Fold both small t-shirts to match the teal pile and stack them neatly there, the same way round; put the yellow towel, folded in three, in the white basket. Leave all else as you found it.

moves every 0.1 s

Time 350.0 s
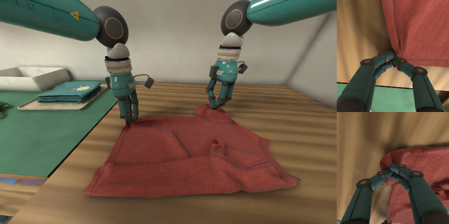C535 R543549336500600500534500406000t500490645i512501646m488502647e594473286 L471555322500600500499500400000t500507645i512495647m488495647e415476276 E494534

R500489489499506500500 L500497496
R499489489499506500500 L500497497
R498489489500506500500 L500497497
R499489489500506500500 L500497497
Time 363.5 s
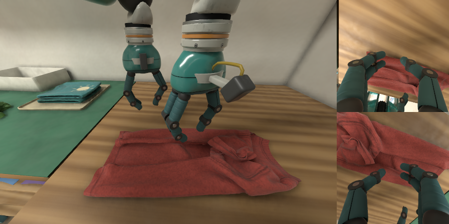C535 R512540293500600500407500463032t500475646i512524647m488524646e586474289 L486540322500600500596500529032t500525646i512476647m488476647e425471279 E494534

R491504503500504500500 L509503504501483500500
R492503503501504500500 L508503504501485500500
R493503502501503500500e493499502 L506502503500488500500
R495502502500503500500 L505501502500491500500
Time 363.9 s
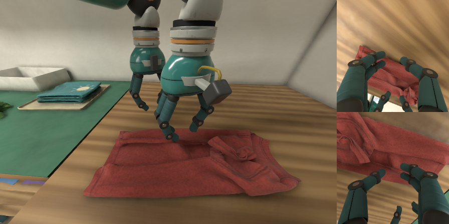C535 R508541294501600500405501468032t500475646i512524647m488524646e582475290 L489541323500600500587500550032t500525646i512476647m488476647e429472280 E494534

R496502501 L503501502500493500500
L502501501
L501501500500499500500
hold
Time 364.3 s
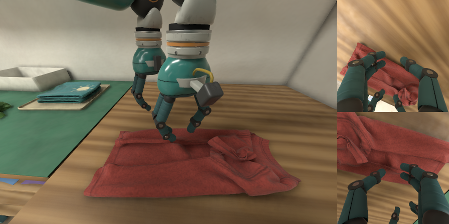C535 R507542295501600500405501470032t500475646i512524647m488524646e581475290 L490542324500600500583500555032t500525646i512476647m488476647e430473280 E494534

hold
B500500496
B499499486
B498497472
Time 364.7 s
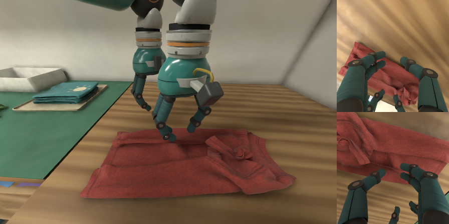C535 R508542295501600500405501470032t500475646i512524647m488524646e581475291 L490542324500600500583500555032t500525646i512476647m488476647e429473279 E494534

B497495457
B496494445
B495493436
B495492429
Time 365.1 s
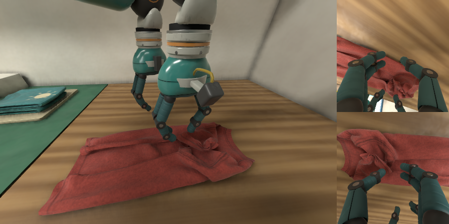C535 R508542295500600500405500470032t500475646i512524647m488524646e579475292 L490542324500600500583500555032t500525646i512476647m488476647e428473278 E494534

B495492426
B495493427
B495493430
B496494438
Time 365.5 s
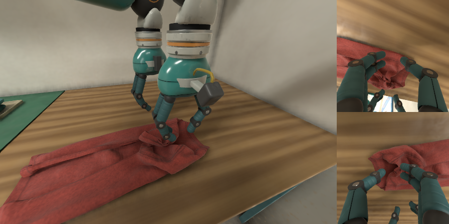C535 R507542295500600500405500470032t500475646i512524647m488524646e579475292 L490542324500600500583500555032t500525646i512476647m488476647e428473279 E494534

B497495447
B497496459
B498497473
hold
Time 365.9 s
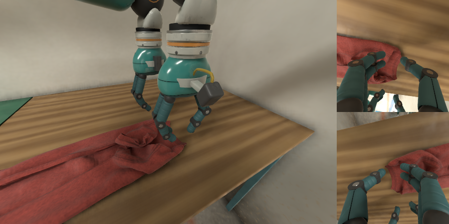C535 R507542295500600500405500470032t500475646i512524647m488524646e581475291 L490542324500600500583500555032t500525646i512476647m488476647e430473280 E494534

hold
hold
hold
hold
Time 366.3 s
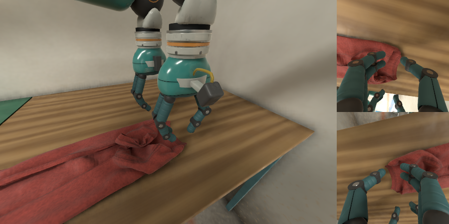C535 R508542295500600500405500470032t500475646i512524647m488524646e581475290 L490542324500600500583500555032t500525646i512476647m488476647e430473280 E494534

hold
R501502501500499501500t500496500i500504500m500504500 L500502500500500501500t500504500i500496500m500496500
R501505501499498502500 L501505501499500501500
R503508502499497502500 L502508501498500502500
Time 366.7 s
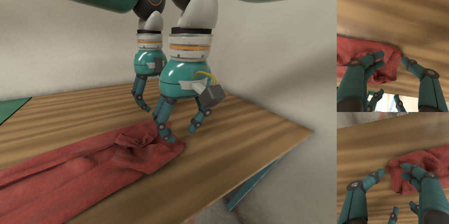C535 R508543295499600499405498468038t500472646i512527647m488527647e582476290 L490543324499600499583501555038t500528646i512473647m488473647e431473280 E494534

R504510503499497503500 L502511501498500503500
R504513503498496504500 L502513501498500504500
R504515503498495505500 L502515501498500504500
R503516503498494505500 L503515501497500504500
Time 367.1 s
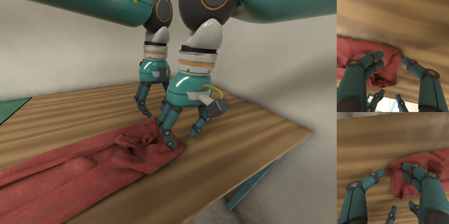C535 R509549296493600496408492462039t500471646i512528647m488528647e586480288 L491549324493600496583508555040t500529646i512472647m488472647e437476281 E494534

R502516502498494505500 L502516501497500504500
R501516501499496504500 L501516501498500503500
R501516500500498502500 L500516501499500502500
R500514500500499501500 L500514500
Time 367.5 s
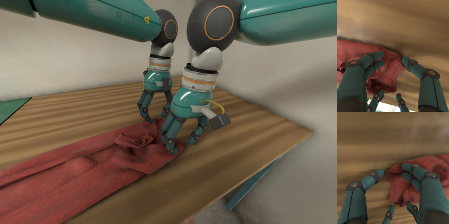C535 R510556296488599495411487457039t500471646i512528647m488528647e589484286 L491556325489599493583513555040t500529646i512472647m488472647e443480280 E494534

R500512500 L500512500
R500509500 L500509500
R500507500 L500507500
hold
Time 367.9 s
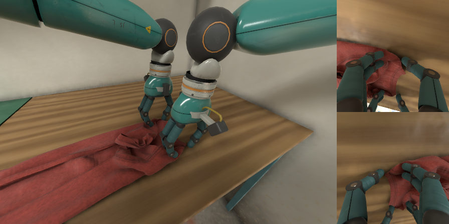C535 R510558297489599495411487457039t500472645i512528647m488528647e588486286 L492559325490599493583512555039t500528645i512472647m488472647e444482280 E494534

hold
R498504499t500500501i500498500m500498500 L498503499t500499500i500502500m500502500
R497504498t500504501i500495500m500495500 L497503498t500496501i500505500m500505500
R496504498 L496503497
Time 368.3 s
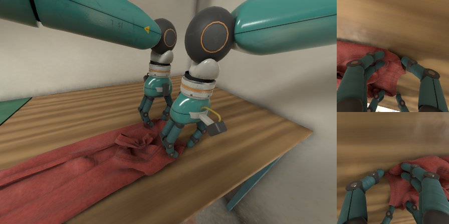C535 R509558297489599495410488457036t500472645i512525647m488525647e588486286 L491559325490599493583512555035t500527645i512475647m488475647e443482280 E494534

R495504497i500495500m500495500 L495503497i500505500m500505500
R495504497t500505500i500495500m500495500 L495503497t500495500i500505500m500505500
R495504497t500505500i500495500m500495500 L495503497t500494500i500505500m500505500
R495504497t500505500i500495500m500495500 L494503498i500505500m500505500
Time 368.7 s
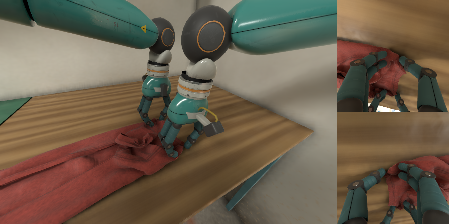C535 R508558296489599495410488457027t500475646i512520647m488520646e587486287 L490559324490599493583512555025t500522646i512480647m488480647e441482280 E494534

R496504497t500505500i500495500m500495500 L494503498t500495500i500505500m500505500
R496504497t500505500i500495500m500495500 L495503498t500495500i500505500m500505500
R496504497t500505500i500495500m500495500 L495503497t500495500i500505500m500505500
R496503497t500504500i500495500m500495500 L495502497t500495500i500505500m500505500
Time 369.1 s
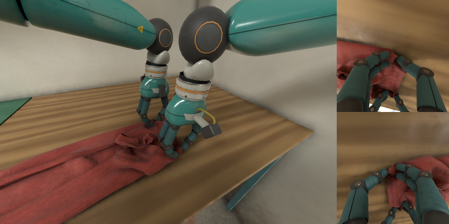C535 R507558295489599495411488457017t500480645i512514647m488514646e586487287 L489559323490599493583512555014t500517645i512486647m488486647e440481280 E494534

R496503497t500504500i500495500m500495500 L495502498t500495500i500505500m500505500
R496503497t500504500i500495500m500495500 L496502498t500495500i500505500m500505500
R496503498t500504500i500494500m500495500 L496502498t500495500i500505500m500505500
R497503498t500504500i500494500m500495500 Lt500495500i500505500m500505500
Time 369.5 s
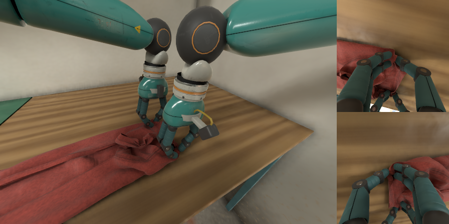C535 R506558295489599495411488457008t500484645i512509647m488509646e585487287 L488559322490599493583512555005t500513646i512491647m488491647e438481280 E494534

Rt500504500i500494499m500495500 Lt500494500i500505500m500505500
Rt500504500i500494499m500495500 Lt500494500i500506500m500505500
Rt500505500i500494500m500495500 Lt500498499i500507499m500506499
Rt500505500i500495500m500494500 Li500508499m500507499
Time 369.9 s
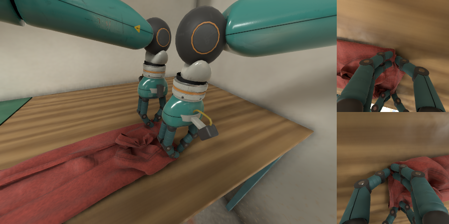C535 R505558295488599495411487457002t500486646i512503647m488506647e585487287 L488558322489599493583513555003t500513647i512493648m488493648e438481280 E494534

Rt500506500m500499500 Lt500495498i500504498m500503499
Rt500502499i500498499m500497499 Lt500484493i500511494m500510495
Rt500512494i500491495m500489495 Lt500474487i500518490m500517491
Rt500522489i500483491m500481491 Lt500468482i500523487m500522487
Rt500528484i500478487m500477487 Lt500469482m500522488
